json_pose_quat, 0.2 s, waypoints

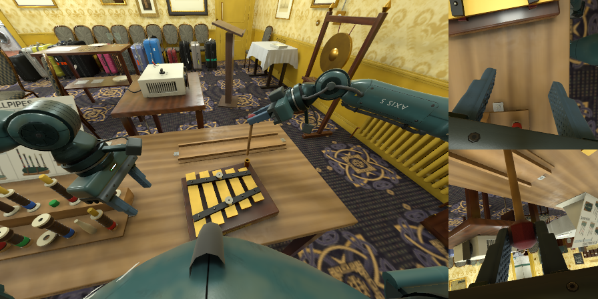R 518 -131 250, 40 67 -62, -86 50 -1, 28. L 310 184 176, -3 -26 -97, -99 16 -1, 60. Base. Camera 112 -6 502, 73 -6 -69, -8 -100 0
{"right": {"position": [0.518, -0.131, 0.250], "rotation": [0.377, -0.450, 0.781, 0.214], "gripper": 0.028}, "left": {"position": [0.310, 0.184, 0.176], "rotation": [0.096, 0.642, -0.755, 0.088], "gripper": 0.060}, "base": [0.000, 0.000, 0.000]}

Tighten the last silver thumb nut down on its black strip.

{"right": {"position": [0.517, -0.131, 0.249], "rotation": [0.377, -0.450, 0.781, 0.213], "gripper": 0.000}, "left": {"rotation": [0.096, 0.642, -0.756, 0.088]}}
